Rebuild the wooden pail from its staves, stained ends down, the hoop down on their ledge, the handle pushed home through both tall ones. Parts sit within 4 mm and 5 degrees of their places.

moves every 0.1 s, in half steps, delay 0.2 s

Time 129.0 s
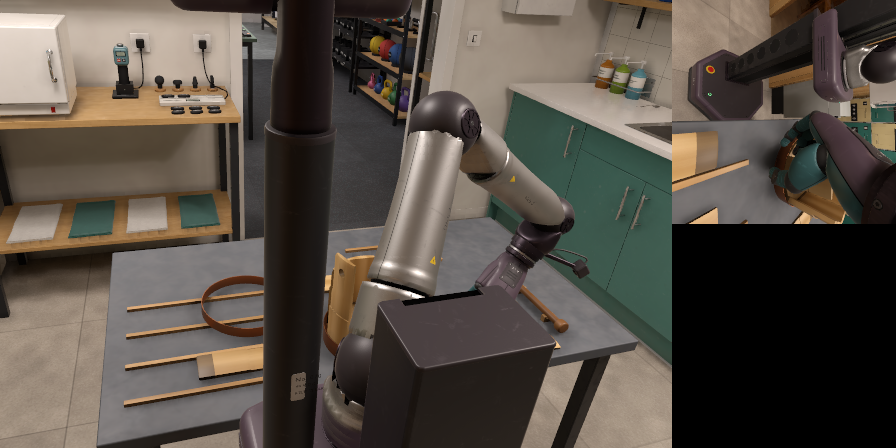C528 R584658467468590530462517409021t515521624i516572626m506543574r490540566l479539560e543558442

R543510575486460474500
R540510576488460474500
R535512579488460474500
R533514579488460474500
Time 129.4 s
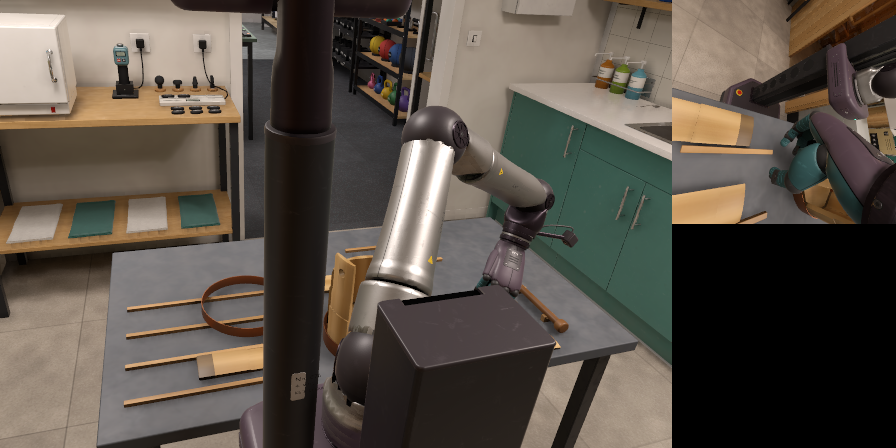C528 R592660479476596516486513402021t515521624i516572626m506543574r490540566l479539560e542566451

R531516580488460474500
R532518578488462474500
R530522578488460474500
R528526569490464475500
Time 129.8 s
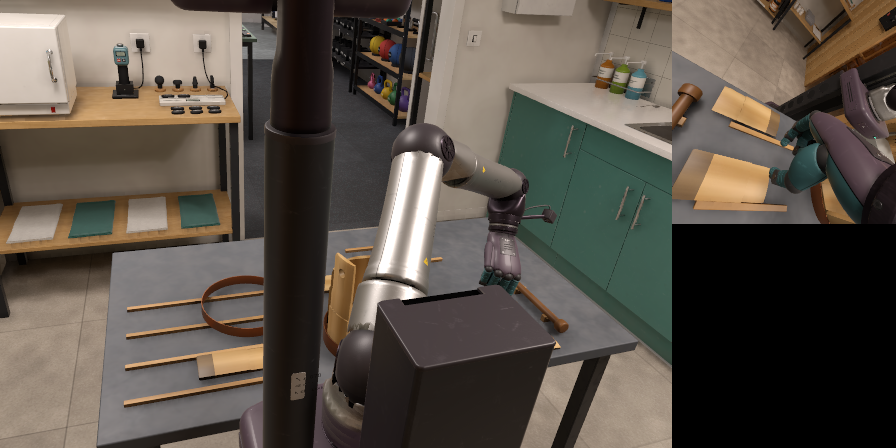C528 R598663491488599505510506401021t515521624i516572626m506543574r490540566l479539560e540576459

R520534553491470479500
R512536534494478484500
hold
hold
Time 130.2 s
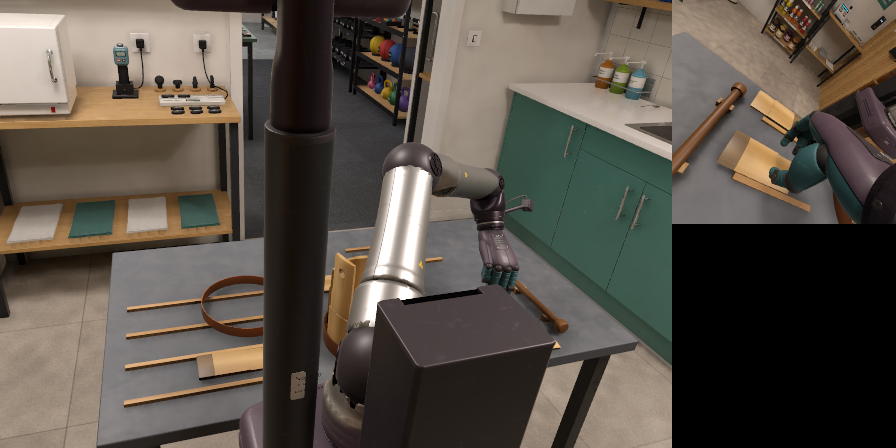C528 R602669501499600498528498404021t515521624i516572626m506543574r490540566l479539560e538586465

R500502500
hold
hold
R500512498
R501524496e508506500
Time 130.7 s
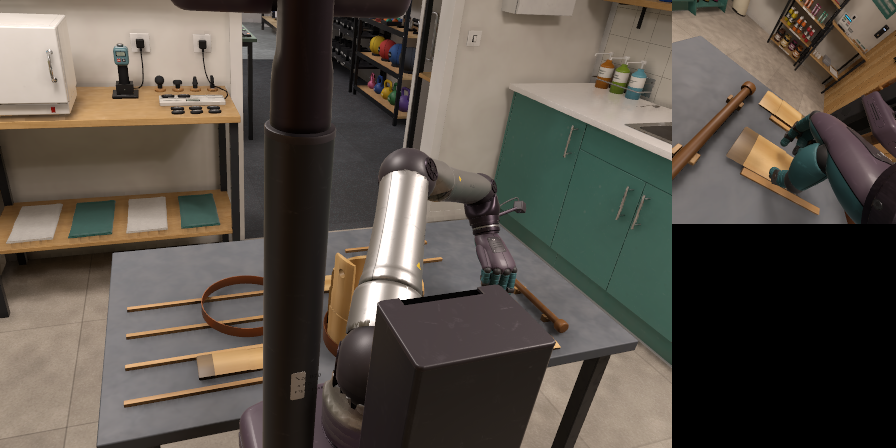C528 R602670502501600497530497405021t515521624i516572626m506543574r490540566l479539560e537588466

R501530496502500500500e510508502
R499526496
R499516498
hold
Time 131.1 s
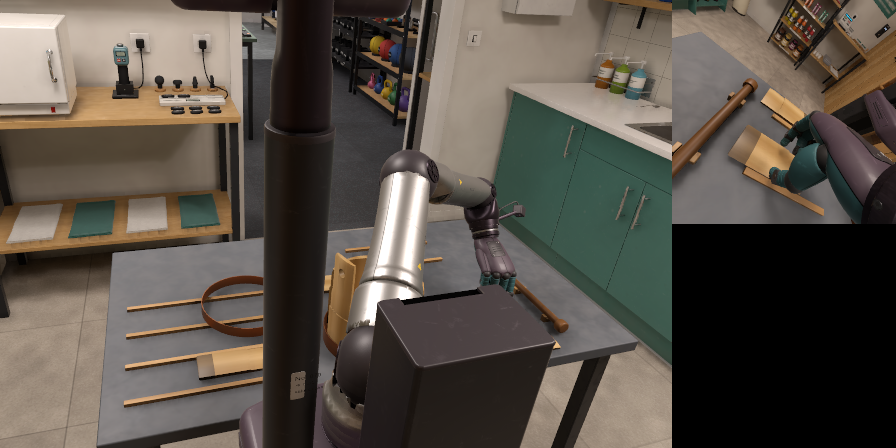C528 R603674502501600497530497405021t515521624i516572626m506543574r490540566l479539560e538589466

hold
hold
hold
R499500498
R499502498
